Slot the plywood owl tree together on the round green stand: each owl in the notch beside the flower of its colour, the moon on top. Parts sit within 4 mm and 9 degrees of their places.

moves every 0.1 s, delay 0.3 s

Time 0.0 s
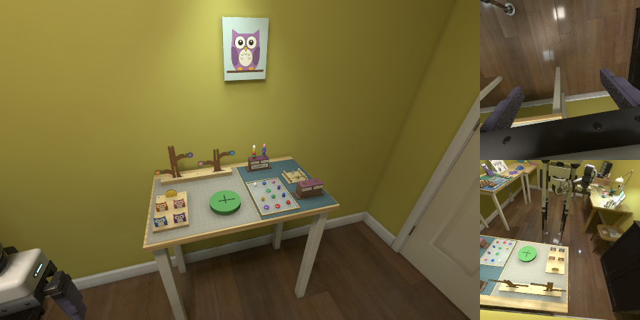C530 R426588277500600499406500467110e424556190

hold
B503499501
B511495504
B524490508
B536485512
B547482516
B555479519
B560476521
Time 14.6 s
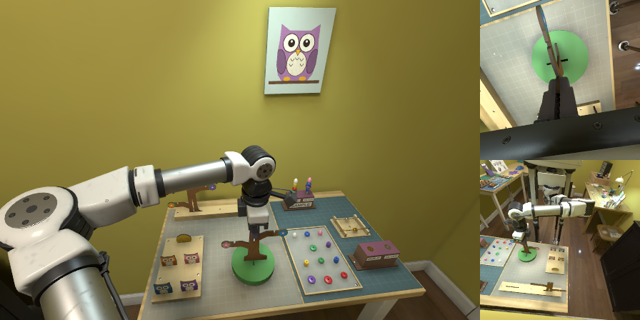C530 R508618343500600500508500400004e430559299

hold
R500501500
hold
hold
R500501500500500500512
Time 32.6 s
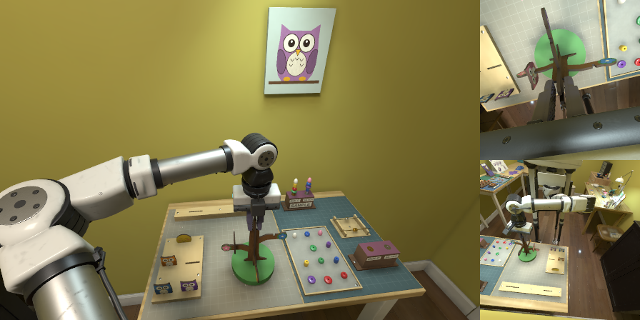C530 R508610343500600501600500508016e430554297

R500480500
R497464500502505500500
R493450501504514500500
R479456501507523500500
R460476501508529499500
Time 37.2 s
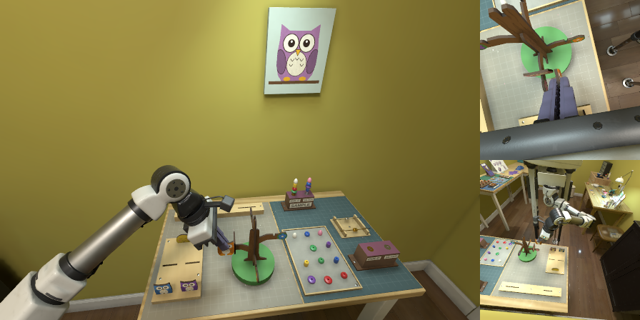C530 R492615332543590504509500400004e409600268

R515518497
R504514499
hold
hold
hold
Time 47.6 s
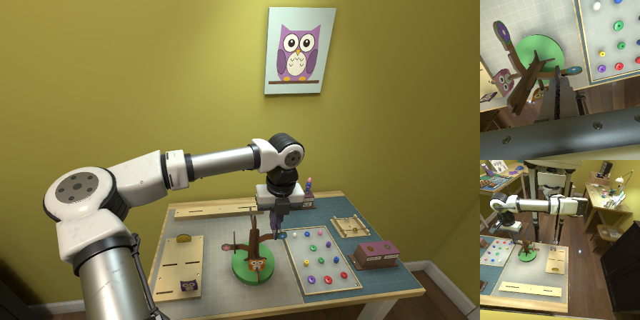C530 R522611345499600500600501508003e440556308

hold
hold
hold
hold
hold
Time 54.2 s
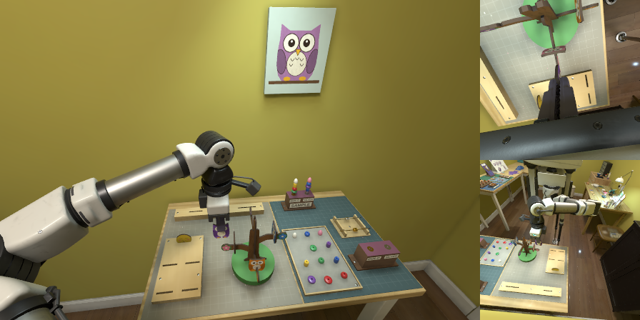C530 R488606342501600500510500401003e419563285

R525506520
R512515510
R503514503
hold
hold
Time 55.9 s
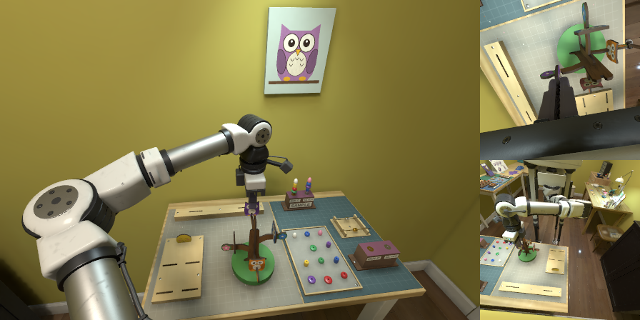C530 R507604357501600501509501400003e435560304

R500510499
R500506500
hold
hold
hold
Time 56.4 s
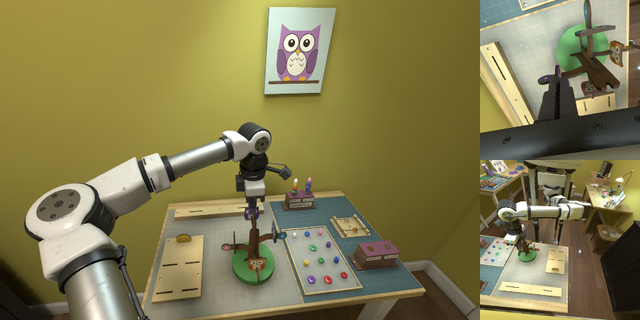C530 R507609357501600501509501400003e434562304

hold
hold
hold
hold
hold
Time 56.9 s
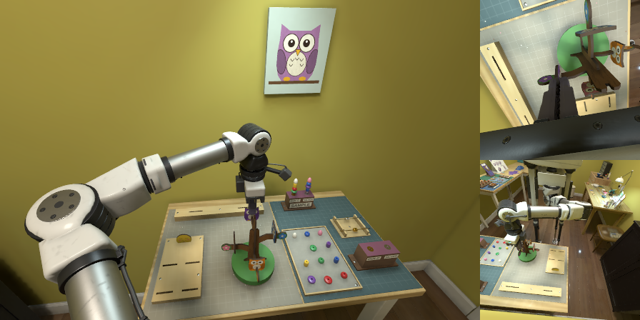C530 R507610358501600501509501400003e434562304

hold
hold
hold
hold
R500502499500500500512
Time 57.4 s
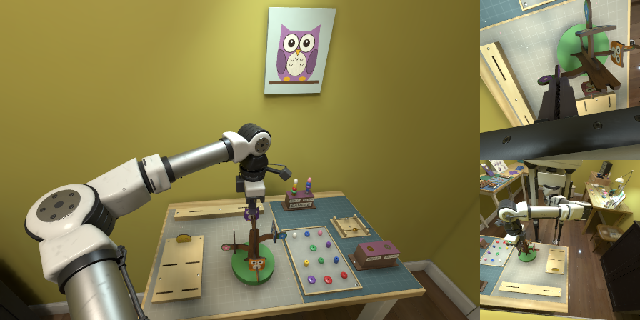C530 R507610358501600501509501400003e434562304

hold
hold
hold
hold
hold
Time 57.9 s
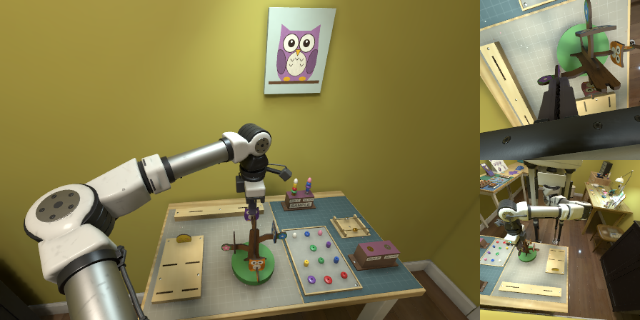C530 R507610357500600502509501400003e434562304

R500494500500500500518
R500482501
R492474501
R475476502
R459488503499499500500
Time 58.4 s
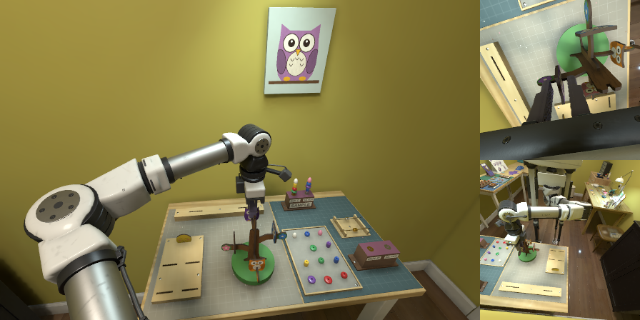C530 R507610357500600501509501400029e434562304

R450505505
R449519505
R449527504
R450528504500499500500
R450529504
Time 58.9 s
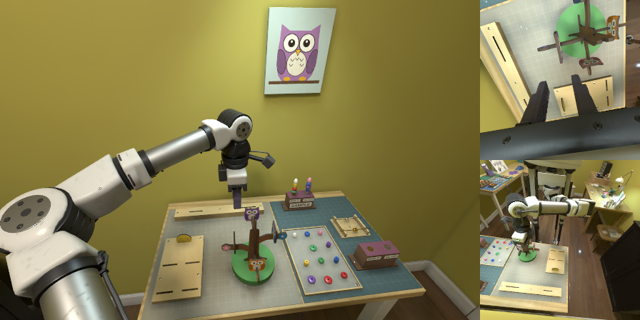C530 R493602358501600500510500401033e428560297

R450529505500499501500
R452532504
R456534504
R463538503
R473537503
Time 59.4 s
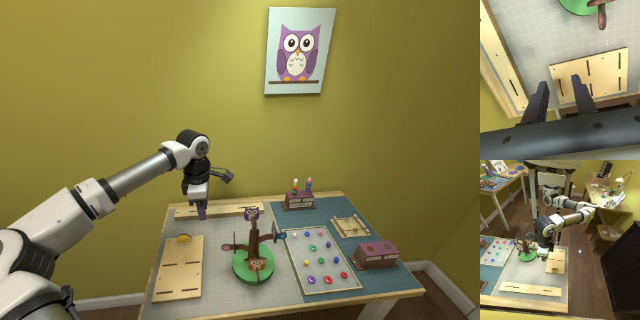C530 R467616360501600500511500401033e417569286

R485531501
R494521500
R499510500500499500500
hold
hold
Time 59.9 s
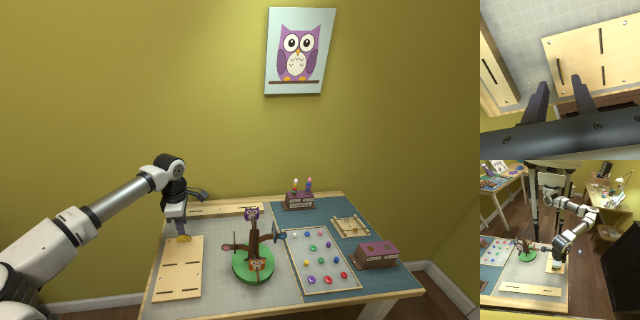C530 R451634361500600500511500401033e413579280

hold
R500509500
R500518499500500500467
R500520499
R500515499
R500508500
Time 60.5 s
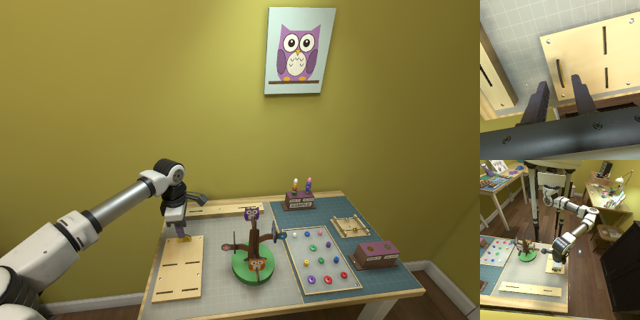C530 R450637361500600500512500401033e412580280

R500504500
hold
hold
hold
hold
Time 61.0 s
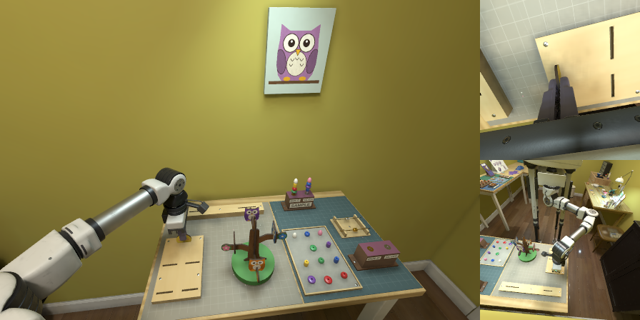C530 R450644361500600500512500401004e412583279

R500488500e500498500
R502475499
R512464496
R525460492
R535459489500501500500
R539461487
R540462487500501500500
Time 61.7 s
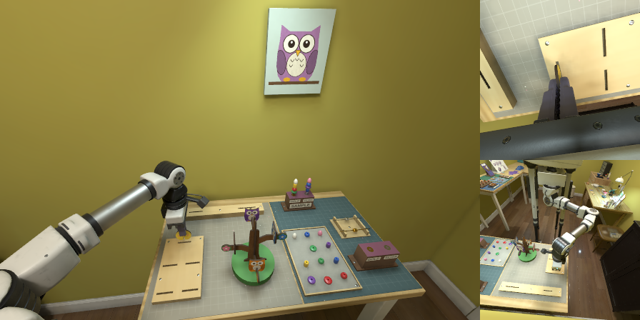C530 R452636360500600500512500401003e412581279

R540462487
R540462487
R540463487
R540463487
R540463487499501500500
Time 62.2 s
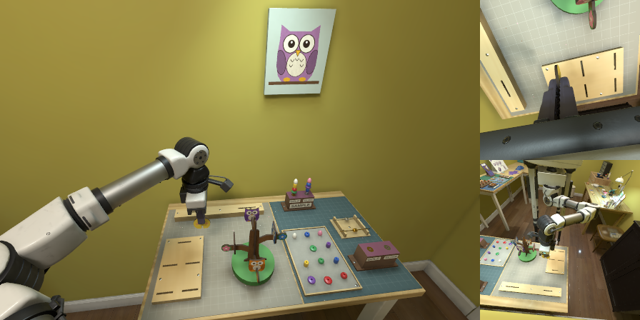C530 R471616355500600501511501401003e416569284

R541463486
R541465486
R542472486
R540483488500501500500
R527500491
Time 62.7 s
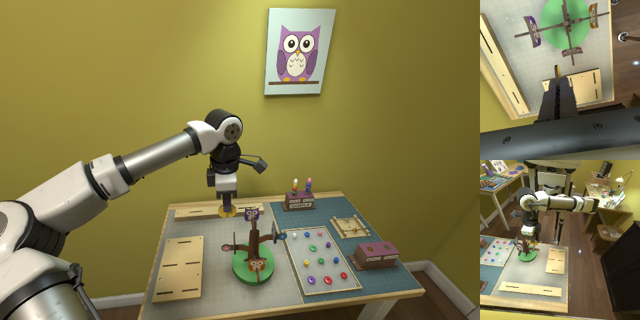C530 R492597348500600500510500401003e424557291

R513512496
R503512499500500499500
hold
hold
hold
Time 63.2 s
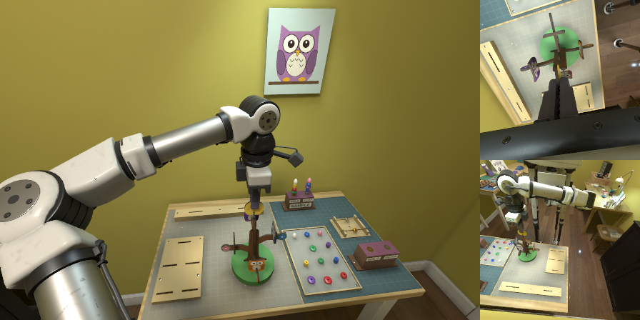C530 R507591343499600500509500400003e432551297

R500502500
R500503500
R501504500
R501504501
R500506501
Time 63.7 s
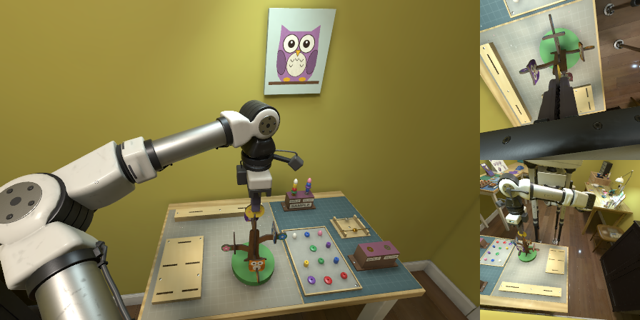C530 R508593343500600500509500400003e432552298

R500508500
R500510500
R500511500
R500511500
R500510499
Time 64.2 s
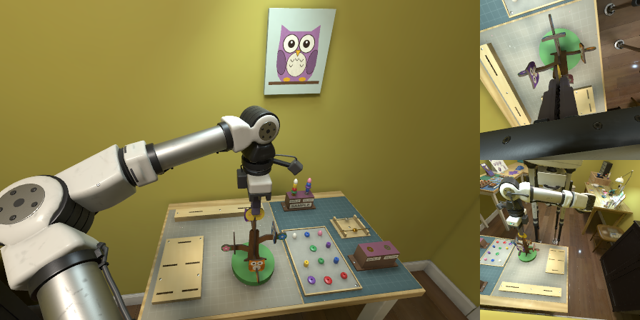C530 R508596343500600500509500400003e432553298

R500506500
hold
hold
hold
hold
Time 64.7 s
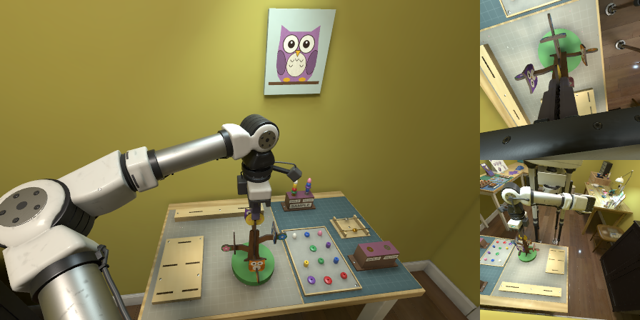C530 R508600344500600501509501400003e431555298

hold
hold
hold
hold
hold
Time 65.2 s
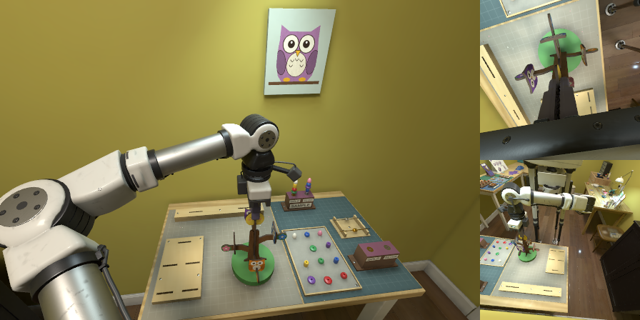C530 R508600344500600501509501400003e431555298

hold
hold
hold
R500503500500500500512
hold
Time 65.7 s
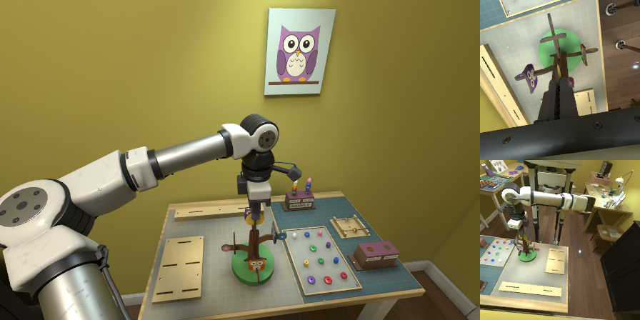C530 R508600344500600501509501400003e431555298

hold
hold
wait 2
R500492500500500500518
R500480500
R503466497
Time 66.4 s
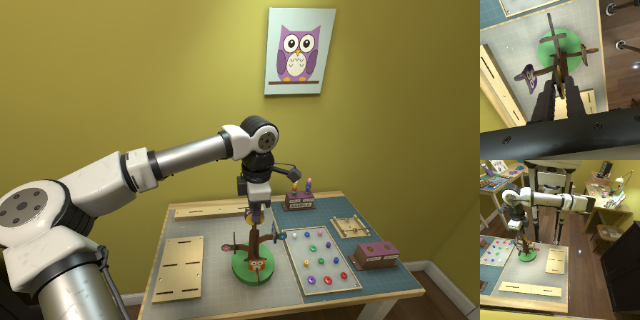C530 R508600343500600500509500400015e431555298

R509457491
R518459482
R528471472
R530484470
R524491475
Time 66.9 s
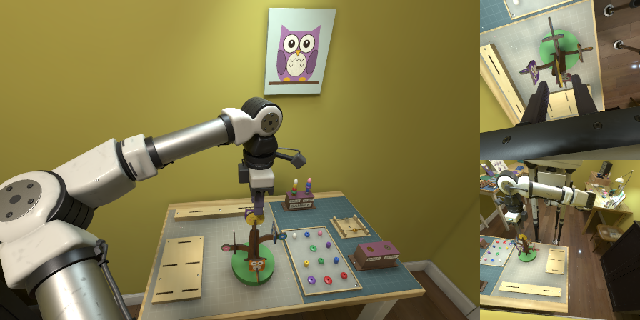C530 R509589342500600501509500400033e433550297

R515495485
R507498493
hold
hold
hold
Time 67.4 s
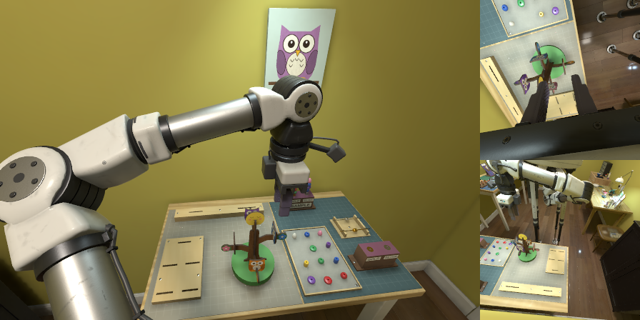C530 R521579330500600501509501400033e439542298

hold
hold
hold
hold
hold
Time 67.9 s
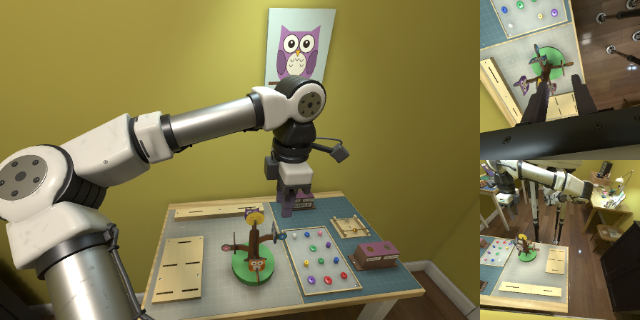C530 R522579330500600501509501400033e440542298

hold
hold
hold
hold
hold
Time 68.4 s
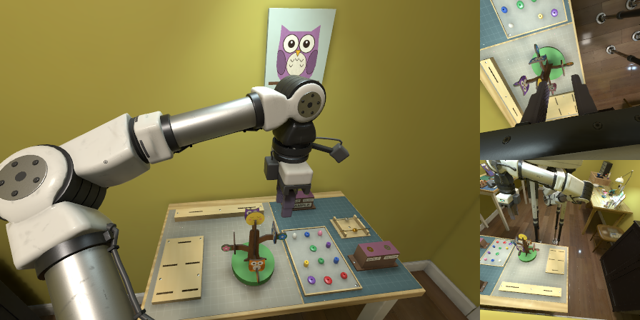C530 R522579330500600501509501400033e440542298

done
